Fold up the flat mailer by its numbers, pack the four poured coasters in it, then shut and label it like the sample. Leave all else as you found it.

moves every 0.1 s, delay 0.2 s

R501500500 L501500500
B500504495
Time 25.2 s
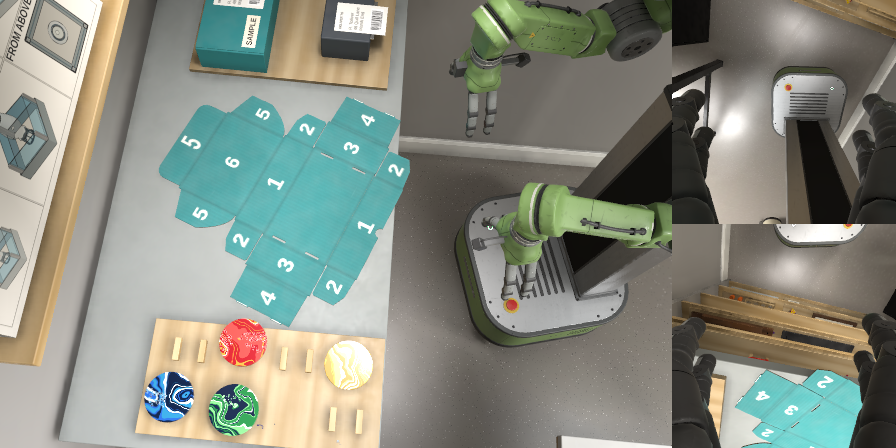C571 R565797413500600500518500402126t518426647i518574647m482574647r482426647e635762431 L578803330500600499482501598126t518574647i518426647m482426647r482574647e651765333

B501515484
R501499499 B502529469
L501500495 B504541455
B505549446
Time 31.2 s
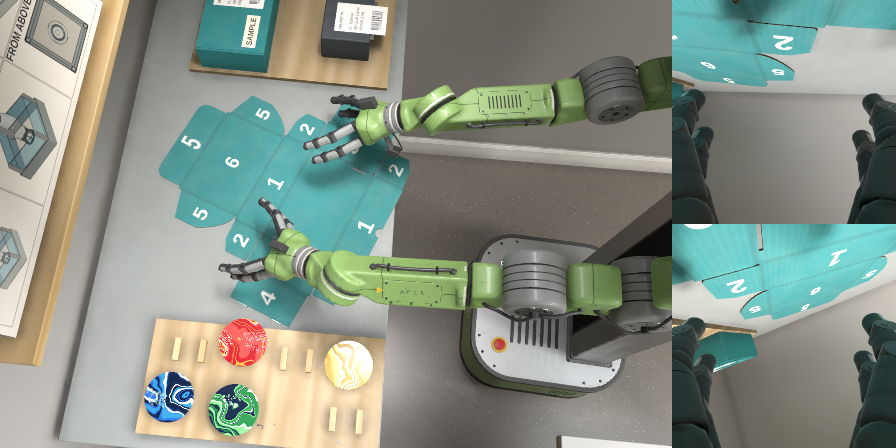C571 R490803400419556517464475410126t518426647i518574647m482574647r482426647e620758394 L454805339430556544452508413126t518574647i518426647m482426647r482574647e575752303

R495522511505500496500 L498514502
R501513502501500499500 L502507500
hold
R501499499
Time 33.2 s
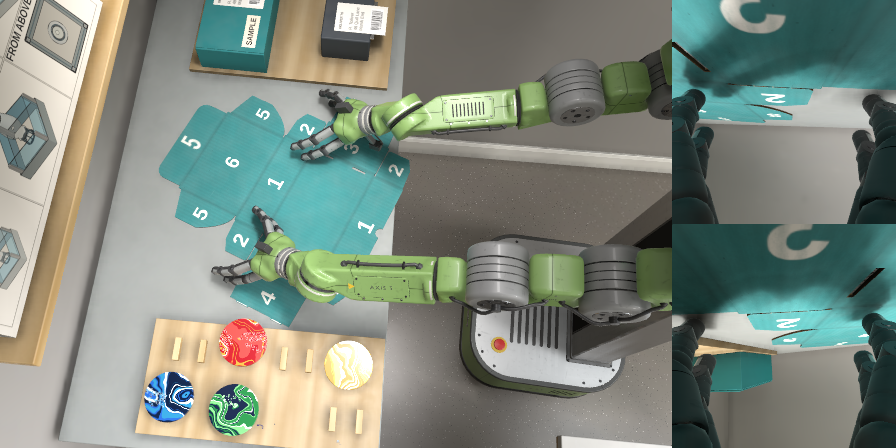C571 R485821410427563527461495408126t518425646i518574647m482574647r482426647e606761395 L450821341434562542449505414126t518574647i518426647m482426647r482574647e562751306

R508502498499497500500t502501500e507503502 L525502494500495499500t502499500e531523498
R510502497499496500500 L531502492501493499500
R513502497499494500500 L535502491501492499500
R516502496499493500500t503501501 L537502490501492499500t502499501
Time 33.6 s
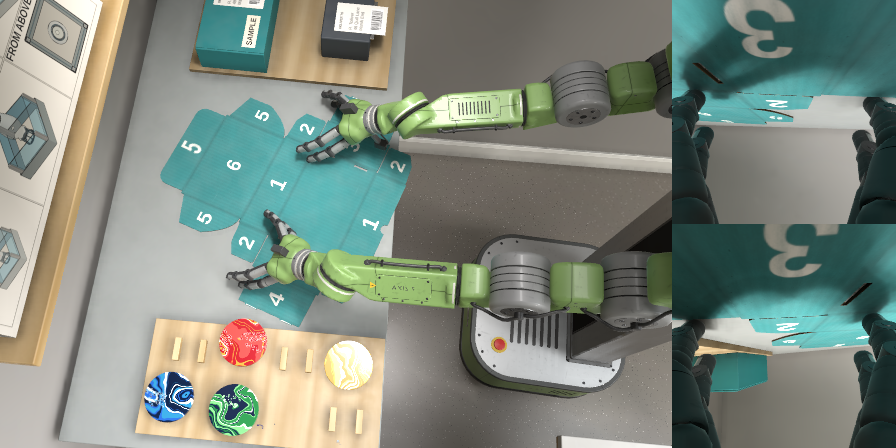C571 R487821410426562524466496406126t517426646i518574647m482574647r482426647e609763395 L458821338432563538455504411126t517575646i518426647m482426647r482574647e573762305

R518502495499492500500 L538502490501492499500t503499501
R518502494499491500500 L537502490501492499500t503498501
R519502494498490500500 L537502490501492499500
R518502495498491500500 L536503490501492499500
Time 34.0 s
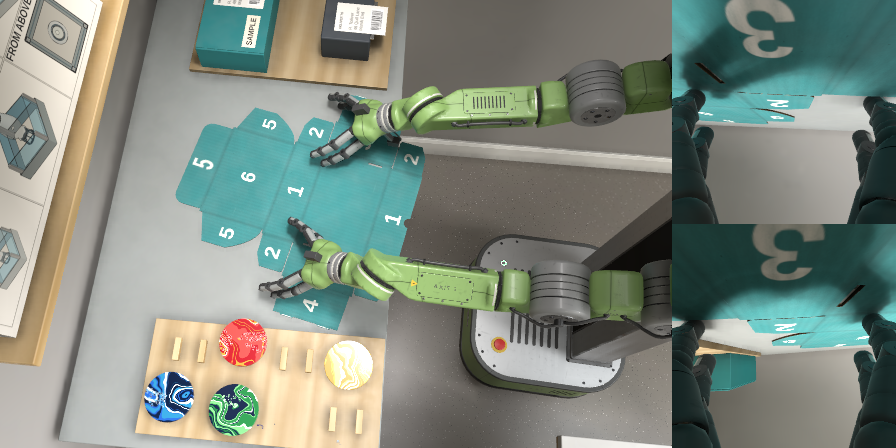C571 R494821407423562515477496403126t518425647i518574647m482574647r482426647e616764396 L473821334428563530466504406126t518575646i518426647m482426647r482574647e591769304

R518503495499491500500t503502501e517505502 L537503490501491499500
R516503495499492500500 L536503489501491499500
R513502496498494499500t503503501e512507501 L534503490501492499500
R511502497498495499500e510508501 L528503492501494499500
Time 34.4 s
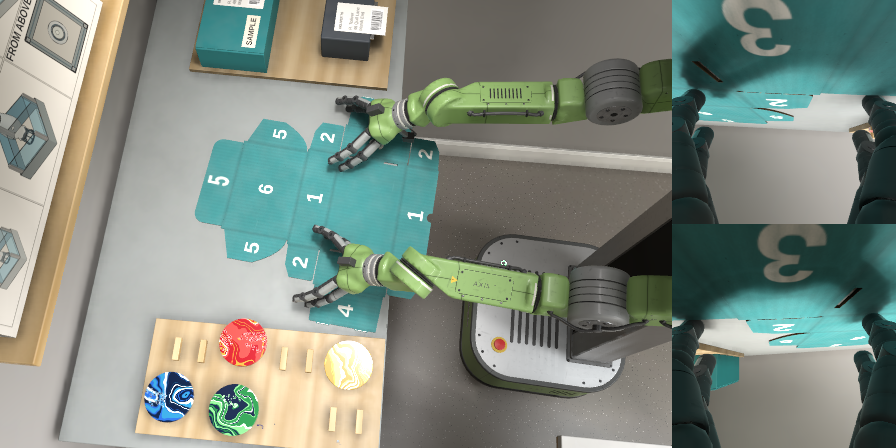C571 R500821405422562504492496400126t518425647i518574647m482574647r482426647e624764397 L488820329425562521477504403126t518574647i518426647m482426647r482574647e608772302

R509503497499496500500t502503500e508506500 L520503494501495499500
R506503498e505503500 L511503496t502500500
hold
Re501502500 Le500494500
